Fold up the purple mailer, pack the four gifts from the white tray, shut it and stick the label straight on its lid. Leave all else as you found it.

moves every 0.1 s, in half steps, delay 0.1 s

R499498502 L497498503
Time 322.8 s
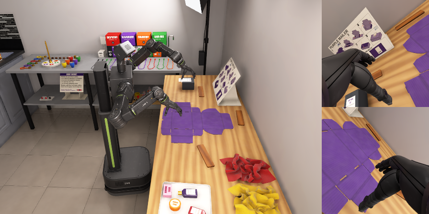C530 R513717598500600500599500512080t513490603i518589604m503590605r489590602l476588586e427705569 L548701706500600500401500488081t513510603i518411604m503410605r489410602l476412586e476651763

R499496502 L497496503
R497488503e500488500 L497488503e501490498
R496476502e500478500 L497476500e501478498
R496462502e500462500 L497462500e503464497
R497450500e500452500 L497452500e503454497
R499438502e503444500 L497440503e501448498
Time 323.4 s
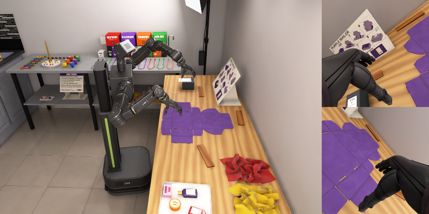C530 R513714598500600500599500512080t513490603i518589604m503590605r489590602l476588586e427702569 L548697706500600500401500488081t513510603i518411604m503410605r489410602l476412586e476648763

R499432502e506442499 L497434503e500444497
R497432503e506442499 L497434503e500444497
R497438503e503444500 L497438503e500446497
R497446503e500446500 L496444502e501448498
R496446502e500446500 L496446502e501448498
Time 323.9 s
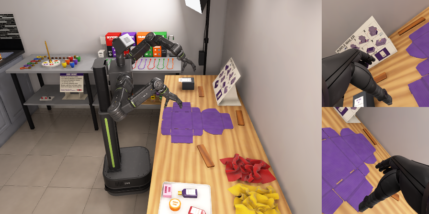C530 R513701598500600500599500512080t513490603i518589604m503590605r489590602l476588586e428691568 L548685706500600500401500488081t513510603i518411604m503410605r489410602l476412586e476636763

R496444502e500446500 L497444503e501448498
R496444502e500446500 L497446503e501448498
R499448502e500448500 L497448503e503448497
R499446502e502446501 L497446500e503448497
R499444502e503446500 L497444500e503448497
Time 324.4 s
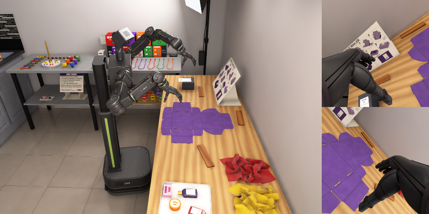C530 R513690598500600500599500512080t513490603i518589604m503590605r489590602l476588586e428679569 L548673706500600500401500488081t513510603i518411604m503410605r489410602l476412586e476625763

R497442503e503444500 L497442500e501448498
R497446503e500446500 L497446503e501448498
R497444503e500446500 L497446503e501448498
R496446502e500446500 L497446503e501448498
R496444502e500446500 L497446503e501448498
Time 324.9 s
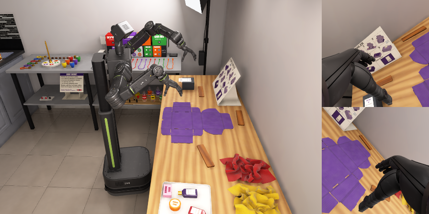C530 R513680598500600500599500512080t513490603i518589604m503590605r489590602l476588586e428668568 L548663706500600500401500488081t513510603i518411604m503410605r489410602l476412586e476614763

R496446502e500446500 L497446503e501448498
R497444503e503446500 L497446503e501448498
R499446502e503446500 L496446502e501448498
R499450502e500448500 L496450502e504450498
R496460502e494450501 L496460502e504452498
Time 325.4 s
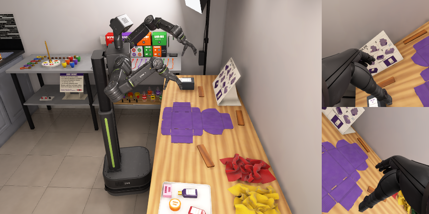C530 R513667598500600500599500512080t513490603i518589604m503590605r489590602l476588586e428657568 L548651706500600500401500488081t513510603i518411604m503410605r489410602l476412586e476603763

R496472502e494464501 L497472503e504466498
hold
hold
hold
hold
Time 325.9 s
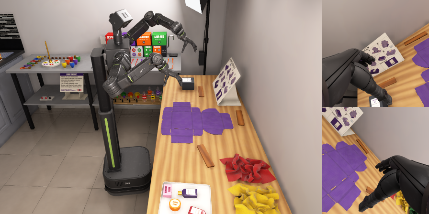C530 R513662597500600500599500512080t513490603i518589604m503590605r489590602l476588586e427651569 L548646706500600500401500488081t513510603i518411604m503410605r489410602l476412586e476596763

R497496503 B498496498
B494487493
B488475486
B482464480
B478456476
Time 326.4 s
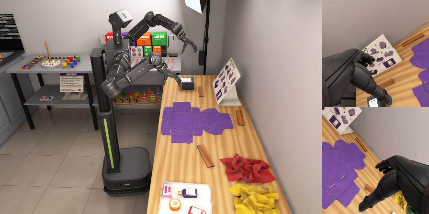C530 R510662592499600499600501510080t513490603i518589604m503590605r489590602l476588586e423651563 L547646700499600499400499490081t513510603i518411604m503410605r489410602l476412586e476596757

B475451473
B474448471
B474448471
B476452473
B479459476
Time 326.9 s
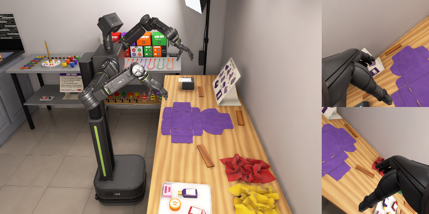C530 R487662553500600500600500500080t513490603i518589604m503590605r489590602l476588586e399651535 L535646656500600500400500500081t513510603i518411604m503410605r489410602l476412586e471596722

B483467481
B488477487
B495489494
hold
hold
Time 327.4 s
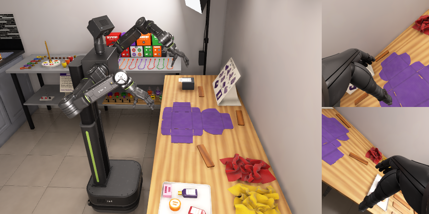C530 R472662532500600501600500494080t513490603i518589604m503590605r489590602l476588586e384650519 L525645632500600501400500506081t513510603i518411604m503410605r489410602l476412586e467596703

hold
hold
hold
hold
hold
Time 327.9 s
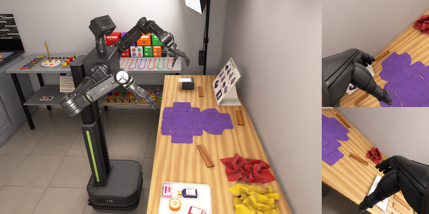C530 R473662534500600500600500494080t513490603i518589604m503590605r489590602l476588586e383651520 L527646634500600500400500506081t513510603i518411604m503410605r489410602l476412586e467596703

hold
hold
R497498503 L498500499500502500500
L497500485498508499500
L499504466494520498500e521528496
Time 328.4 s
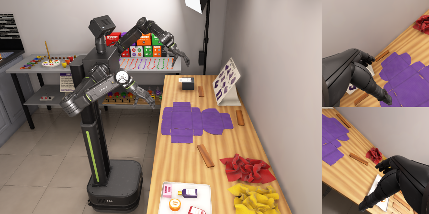C530 R473662533500600500600500494080t513490603i518589604m503590605r489590602l476588586e384650520 L527646634500600500400500507081t513510603i518411604m503410605r489410602l476412586e467596703

L503506448490532497500e535550498
L512508435484542495500e547572499
L522506428478548492500e552592496
L534506430473550489500e555614498
L549504439467548484500e553632502
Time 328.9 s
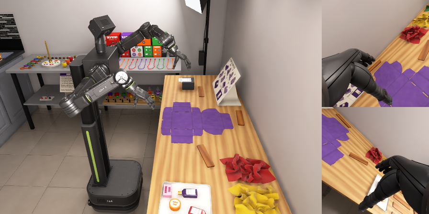C530 R473662533500600500600500494080t513490603i518589604m503590605r489590602l476588586e384650520 L528647622501600493404503529081t513510603i518411604m503410605r489410602l476412586e473606702

L570510464464542478500e547650505
L598524500462532474500e536664509
Re503502500 L624552544464516471500e524680512
L642590592470502473500e507688513
L648636635479486475500e488690518
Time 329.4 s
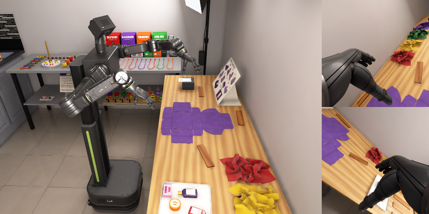C530 R473662533500600500600500494080t513490603i518589604m503590605r489590602l476588586e383651520 L545650615510594468418526551081t513510603i518411604m503410605r489410602l476412586e483636703

L638684676492474481500e469686519
L614728706506466487500e452676521
L579760723517464495500e440662521
L538776726524464502500e431644521
L498772715531468507500e427624520
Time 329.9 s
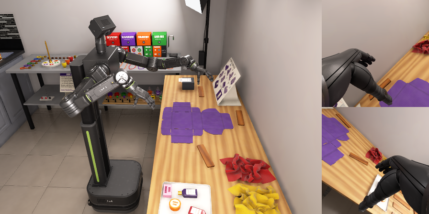C530 R473662533500600500600500494080t513490603i518589604m503590605r489590602l476588586e383651520 L572687649526590466415539537081t513510603i518411604m503410605r489410602l476412586e477673707

L468750695532474511500e429602517
L449712665530480514500e437578514
L446664626526484513500e451556509
L458610584518490509500e467536506
L475560547
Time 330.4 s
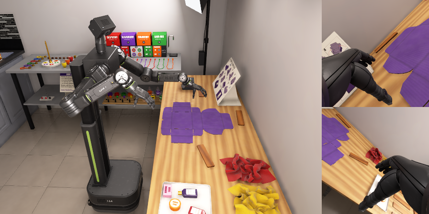C530 R473662533500600500600500494080t513490603i518589604m503590605r489590602l476588586e383651520 L568736687524597489407526528081t513510603i518411604m503410605r489410602l476412586e463694711

hold
hold
hold
L496498502
hold
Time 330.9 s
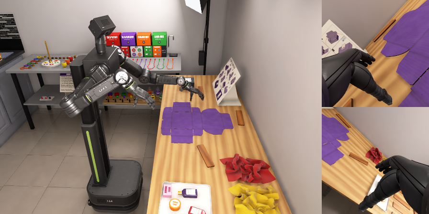C530 R473662533500600500600500494080t513490603i518589604m503590605r489590602l476588586e384651520 L565743693522597494406523527081t513510603i518411604m503410605r489410602l476412586e461696712

hold
R500500497501502498500
R501506486504506498500
R504514470507512495500
R505524453511516493500e491528505
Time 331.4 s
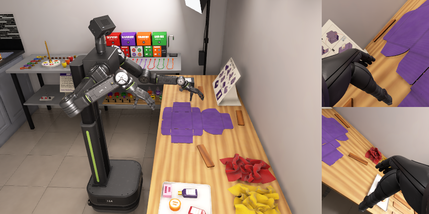C530 R473663531500600502600500492080t513490603i518589604m503590605r489590602l476588586e383651520 L565743693522597494406522527081t513510603i518411604m503410605r489410602l476412586e460697712

R508538437516522490500e491540508
R510556424519526489500e491554511
R514576416521530486500e493564515
R518598414523532488500e501574518
R523624421526532487500e508588525
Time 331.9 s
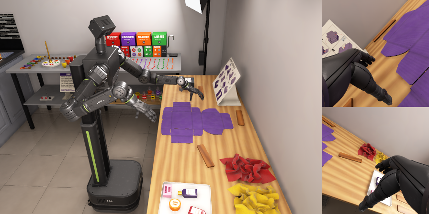C530 R476673517509599514597495475080t513490603i518589604m503590605r489590602l476588586e381659522 L565743693522597494406522527081t513510603i518411604m503410605r489410602l476412586e460697712

R533650434528530491500e524598530
R547674458528526491500e541606536
R567692490526520493500e558608542
R587702529524512496500e577606547
R608700570518504499500e597598552
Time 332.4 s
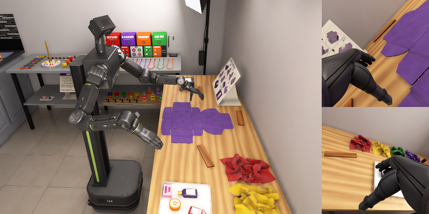C530 R486707507518593531590497456080t513490603i518589604m503590605r489590602l476588586e386679528 L565743693522597494406523527081t513510603i518411604m503410605r489410602l476412586e460696712

R627688610513494500500e614586559
R643666644506486499500e629572563
R651638669497476497500e638554568
R654606684488470496500e645534569
R652574687478464492500e645514569
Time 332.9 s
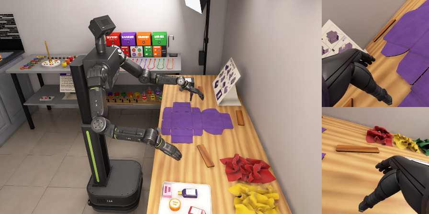C530 R513743532515591539593501463080t513490603i518589604m503590605r489590602l476588586e409696540 L565743693522597494406522527081t513510603i518411604m503410605r489410602l476412586e460697712

R644542681472462490500e641496568
R633514667467460486500e632482566
R619492645464460484500e620470564
R605478624461464481500e607464558
R590468601464468481500e591460553
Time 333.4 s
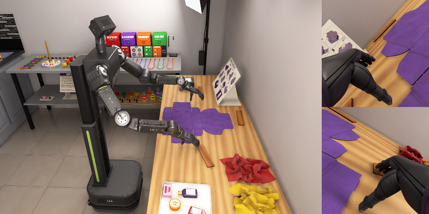C530 R542751566513596523599489491080t513490603i518589604m503590605r489590602l476588586e437696553 L565743693522597494406522527081t513510603i518411604m503410605r489410602l476412586e460697712

R575462582465472482500e576460546
R559462561471476485500e562464538
R543468542477482487500e546470529
R527478524486490491500e530480520
R513486513
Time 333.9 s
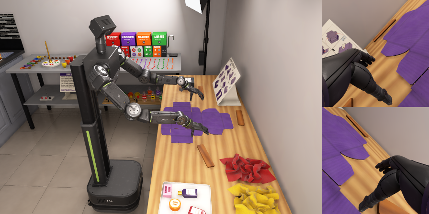C530 R556744580521598505597478512080t513490603i518589604m503590605r489590602l476588586e452689562 L565743693522597494406522527081t513510603i518411604m503410605r489410602l476412586e460697712

hold
R499496502498500499500
hold
hold
hold
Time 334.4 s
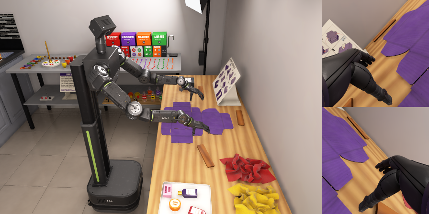C530 R558743581522597503596477514080t513490603i518589604m503590605r489590602l476588586e454687563 L565743693522597494406522527081t513510603i518411604m503410605r489410602l476412586e460697712

R494496501t500505501i500495501m500495500r500495500l500497502 Lt500495501i500505501m500505500r500505500l500503502
R492496501t500510501i500490501m500489500r500489500l500492504 L496496502t500490501i500510501m500511500r500511500l500508504
Rt500511501i500488501m500488500r500488500l500491504 Lt500489501i500512501m500512500r500512500l500509504
Rt500513500i500488500m500488500r500488500l501491504 Lt500487500i500512500m500512500r500512500l501509504
Rt500504500i500499500m500499500r500495500 Lt500496500i500501500m500501500r500506500
Rt501520499i500491500m500495500r500495500l500495502 Lt501480499i500509500m500505500r500506500l500505502
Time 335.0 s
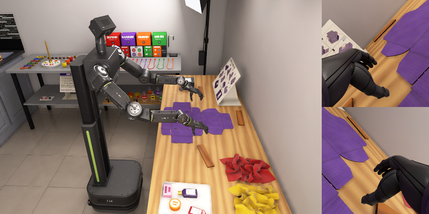C530 R557743580522597503596477514059t513503605i518575606m503576605r490576602l477578590e453688562 L565743693522597494406522527059t513497605i518425606m503424605r490424602l477422590e460697712

Rt500503500i500497500m500496500r500497500l500495501 Lt500497500i500503500m500504500r500503500l500505501
Rt500502500r500496500 Lt500498500r500503500
Ri500499500m500497500 Li500501500m500503500
Rm500498500 L496498499
R494494501 L493496499m500501500
